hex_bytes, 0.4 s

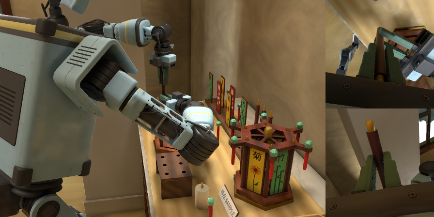R -8 505 1281, -56 0 83, -83 0 -56, 13. L -11 437 1286, 0 100 0, 75 0 -66, 14. Base. Camera 683, -1 40 92, 100 3 0

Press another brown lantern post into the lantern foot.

7FF8067FB800800800A1E800800800800800800FFF800800800
